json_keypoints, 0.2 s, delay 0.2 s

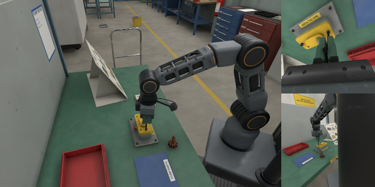R 444 227 126, 1 0 -100, -36 93 0, 4. Base. Camera 241 696 633, 36 -72 -59, -90 -44 -1
{"arm": {"points": [442.8, 226.9, 246.0, 448.2, 216.0, 126.0, 439.4, 238.8, 126.1]}, "base": [0.0, 0.0, 0.000]}

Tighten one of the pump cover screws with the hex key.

{"arm": {"points": [443.7, 229.8, 243.9, 441.4, 220.3, 123.9, 446.4, 239.7, 124.0]}}
